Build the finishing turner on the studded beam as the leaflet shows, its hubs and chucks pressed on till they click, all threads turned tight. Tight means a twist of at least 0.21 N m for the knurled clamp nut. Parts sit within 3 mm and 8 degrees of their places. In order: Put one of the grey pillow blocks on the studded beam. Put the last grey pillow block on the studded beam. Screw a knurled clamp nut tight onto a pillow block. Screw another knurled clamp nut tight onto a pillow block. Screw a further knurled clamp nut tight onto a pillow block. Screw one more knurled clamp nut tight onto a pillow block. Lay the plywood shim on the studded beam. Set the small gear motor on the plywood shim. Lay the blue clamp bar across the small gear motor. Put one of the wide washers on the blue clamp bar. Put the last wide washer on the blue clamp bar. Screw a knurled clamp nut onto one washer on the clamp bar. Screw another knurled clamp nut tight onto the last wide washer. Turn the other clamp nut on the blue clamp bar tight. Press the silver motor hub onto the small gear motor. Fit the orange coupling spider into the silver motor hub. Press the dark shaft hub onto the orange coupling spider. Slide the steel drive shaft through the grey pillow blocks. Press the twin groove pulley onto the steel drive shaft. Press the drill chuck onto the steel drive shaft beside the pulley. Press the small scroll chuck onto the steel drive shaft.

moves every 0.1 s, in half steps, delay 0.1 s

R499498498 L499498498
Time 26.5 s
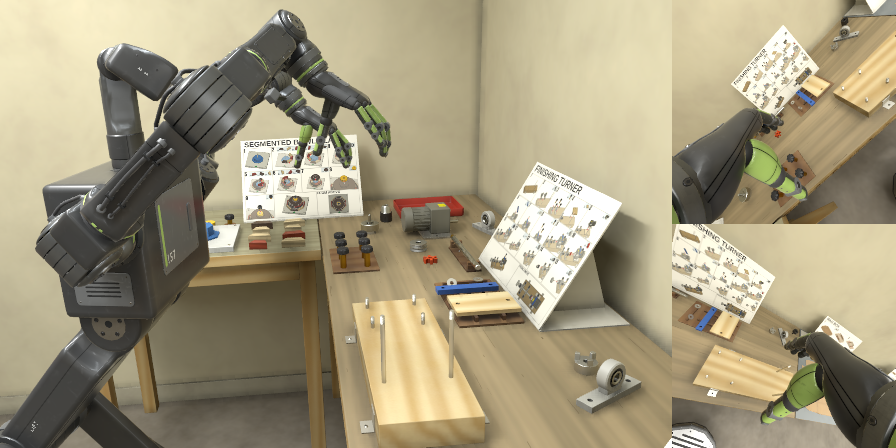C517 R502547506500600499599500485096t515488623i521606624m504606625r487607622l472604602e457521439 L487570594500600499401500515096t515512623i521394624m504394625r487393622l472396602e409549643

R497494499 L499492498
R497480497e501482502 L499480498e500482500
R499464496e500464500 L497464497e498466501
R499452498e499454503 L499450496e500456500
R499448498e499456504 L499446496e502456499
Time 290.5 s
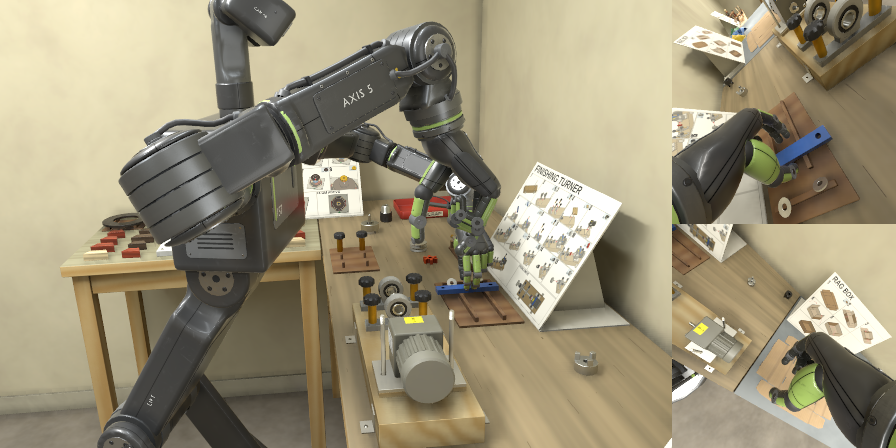C517 R528561422467594496594533509026t515518624i515575626m507544574r490540566l478539560e461532382 L569637566500600499492501600041t515481624i523425625m506425625r490460566l478461560e512566630

L497506499
L497502499
hold
hold
Lt500494500i500506500m500506500
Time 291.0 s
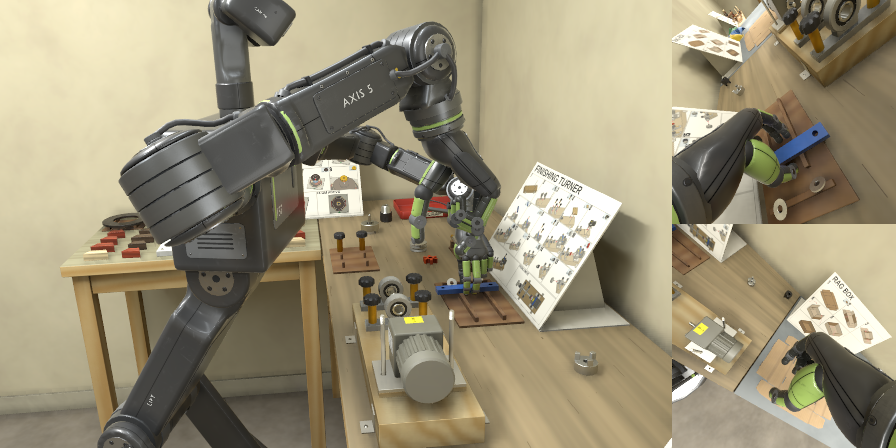C517 R528561422467594496594533509026t515518624i515575626m507544574r490540566l478539560e461532382 L569640566500600499493501600041t515481624i523425625m506425625r490460566l478461560e513567630

Lt500488500i500512500m500512500
Lt500488500i500512500m500512500
Lt500489500i500511500m500511500
Lt500502500i500504500m501500500
Lt500495498i499503498m500503498r500500499l500500499
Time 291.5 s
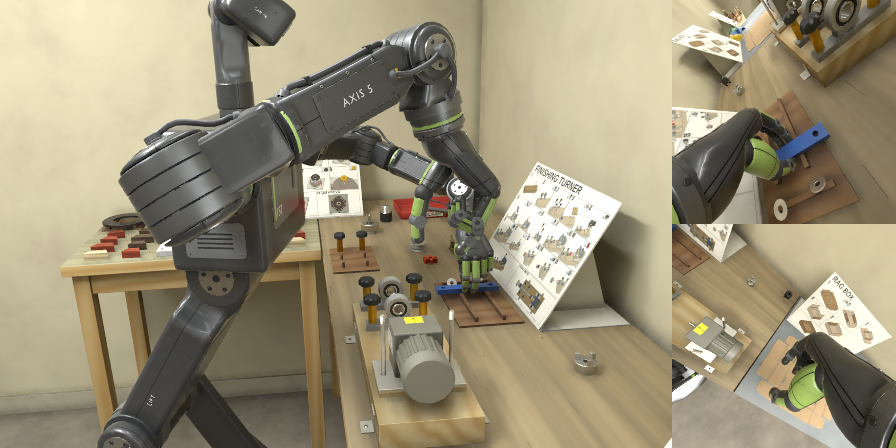C517 R528561422467594496594533509026t515518624i515575626m507544574r490540566l478539560e461532382 L569639565500600499493501600020t515472625i524437626m506437626r490460566l478461560e513567630

Lt501487496i499505498m500505497r500500497l501500497
Lt502481494i499507497m499507496
L498496501r500500497l501499497
L498490501i499509497m500508497r500500497l501500497
L497478499r500500497l500500498
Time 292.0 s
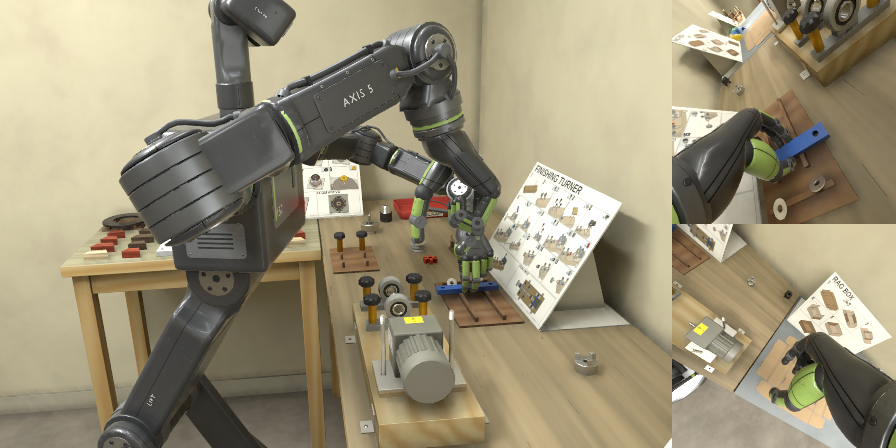C517 R528561422467594496594533509026t515518624i515575626m507544574r490540566l478539560e461532382 L569639566500600499493501600019t515471624i524437625m506436625r490460562l479460556e513567630

L496458495r500500497l500500498
L495438491
L490422482m499509497r500499497l500499498
L486412469
L479414454e506472500
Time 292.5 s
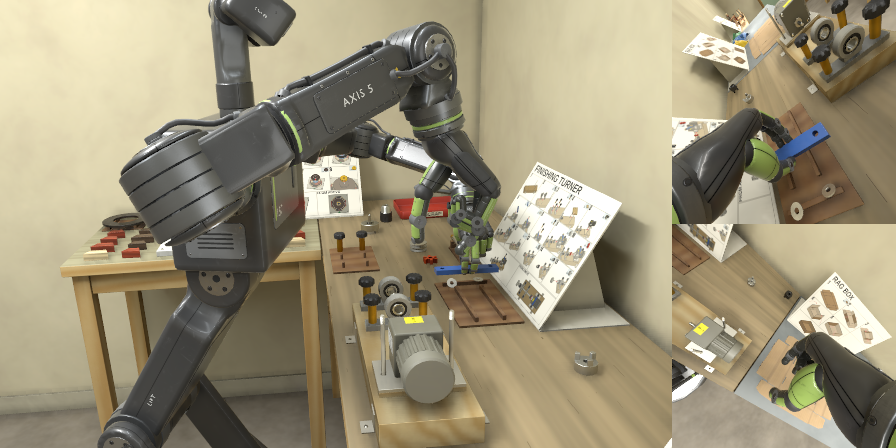C517 R528561422467594496594533509026t515518624i515575626m507544574r490540566l478539560e461532382 L568624563500600499493501600019t515471624i524437625m507437625r490459558l479460553e511563632

L474424445r500499499l500499499
L471434436
L467442429
L465448423r499499499l500499499
L464454419
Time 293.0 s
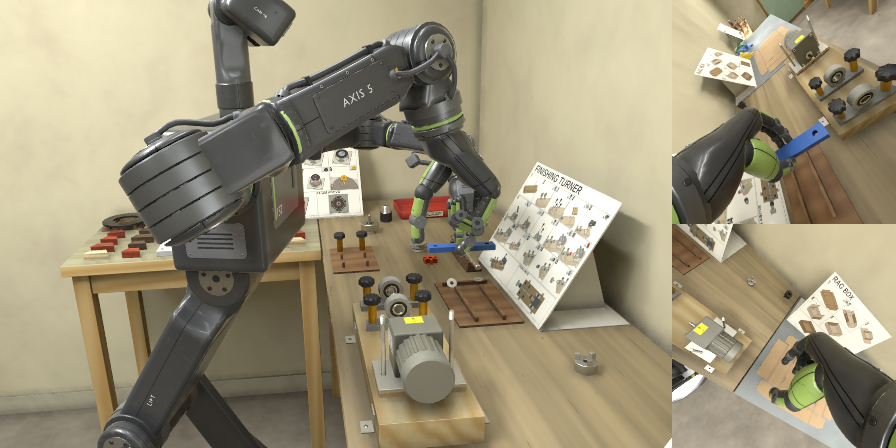C517 R528561422467594496594533509026t515518624i515575626m507544574r490540566l478539560e461532382 L560606546500600499493501600019t515471624i524437625m506437625r490458557l478459552e515558630

L462460413
L460464412
L460470414e550486451
L463476415e549484449
L462480413
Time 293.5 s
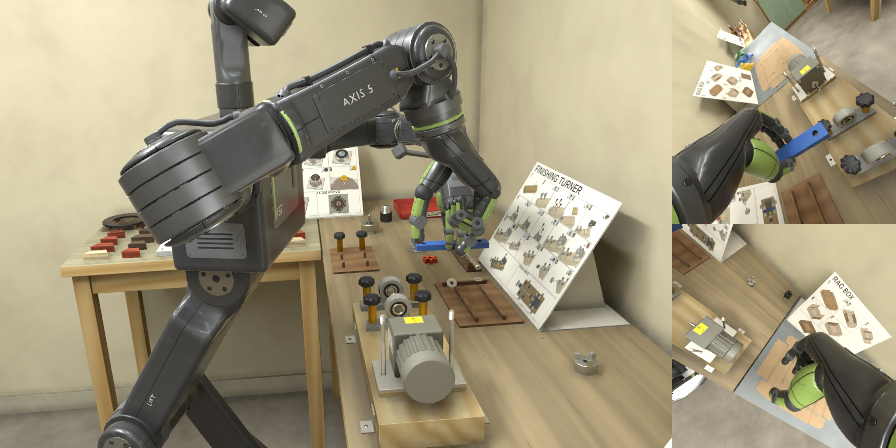C517 R528561422467594496594533509026t515518624i515575626m507544574r490540566l478539560e461532382 L549597520500600500493500600019t515471624i524437625m506437625r490458556l478458551e530555616

L460482414
L460484412
L460490412
L460492412
L460494412e534488410
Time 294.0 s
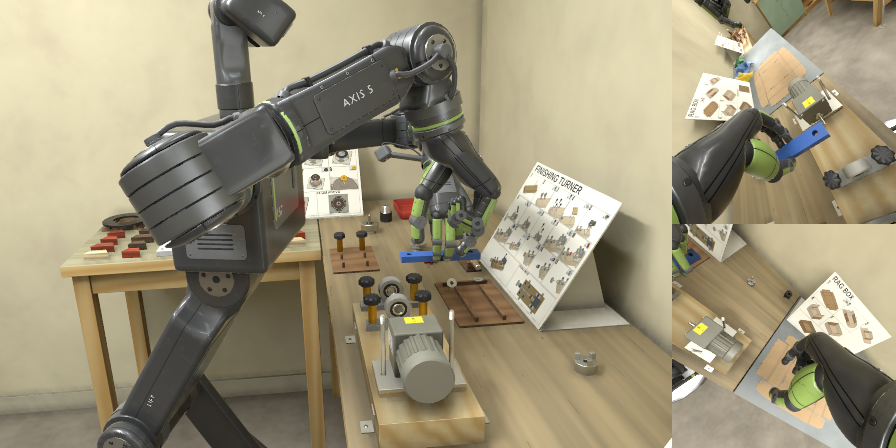C517 R528561422467594496594533509026t515518624i515575626m507544574r490540566l478539560e461533382 L540594497499600500493500600019t515471624i524437625m506437625r490458556l478458551e541553599

L460498412e529490407
L460502412e522492403
L461508416
L463512422
L469520434
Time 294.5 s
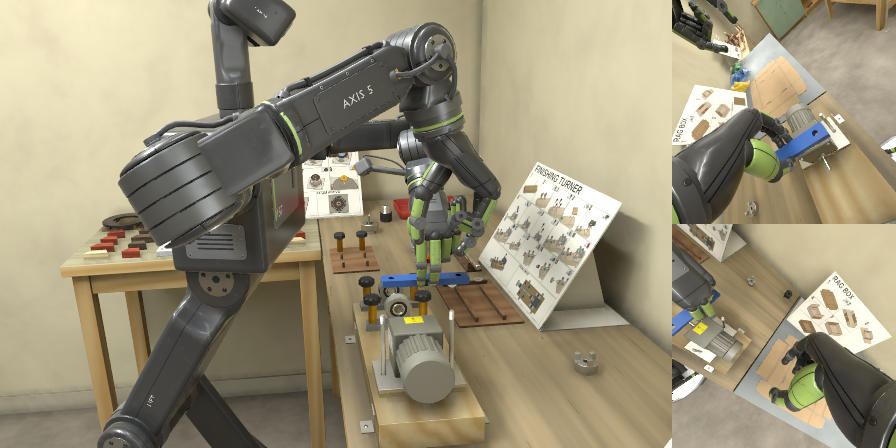C517 R528561421467594496594533509026t515518624i515575626m507544574r490540566l478539560e461533382 L529595473499600500493499600019t515471624i524437625m506437625r490458556l478458551e548551573

L476522451
L485518471
L493512490
L496504499
hold
